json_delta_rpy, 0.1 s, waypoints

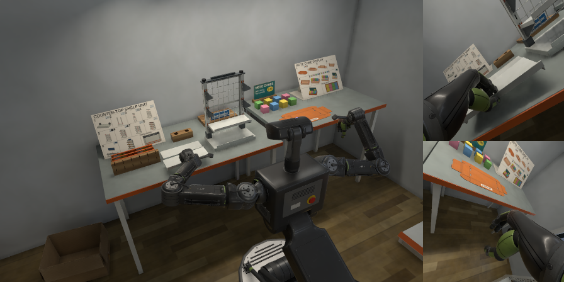R 290 -581 867, 7 -5 -100, 86 -50 8, 42, tips 15 18 124, 24 75 125, 6 75 125, -10 40 66, -21 39 59. L 568 301 804, 47 -2 -88, -88 4 -47, 0, tips 16 -38 124, 23 -52 126, 4 -52 125, -12 -53 121, -28 -49 109. Base. Camera -766 670 1798, 79 -31 -53, -41 -91 -7

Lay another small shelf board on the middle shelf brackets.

{"right": {"position": {"x": -0.1, "y": -0.5, "z": -0.5}, "rotation": {"roll": -0.1, "pitch": 0.1, "yaw": -0.1}, "thumb": {"thumb_x": 0.1, "thumb_y": -0.6, "thumb_z": 0.1}, "middle": {"middle_x": -0.4, "middle_y": 0.8, "middle_z": 0.0}, "ring": {"ring_x": -0.1, "ring_y": -0.1, "ring_z": -0.8}, "little": {"little_x": 0.3, "little_y": 0.0, "little_z": 0.1}}, "left": {"position": {"x": -13.4, "y": -45.9, "z": 42.5}, "rotation": {"roll": 0.0, "pitch": -0.3, "yaw": 0.0}, "grip": 0.01, "thumb": {"thumb_x": 0.9, "thumb_y": -21.0, "thumb_z": -9.0}, "index": {"index_x": -2.6, "index_y": 12.0, "index_z": -5.5}, "middle": {"middle_x": 0.4, "middle_y": 5.3, "middle_z": -2.6}, "ring": {"ring_x": 0.0, "ring_y": 2.0, "ring_z": -1.0}, "little": {"little_x": -0.1, "little_y": 0.2, "little_z": 0.0}}, "base": {"forward": 0.2, "left": 0.1, "turn_left": 0.0}}
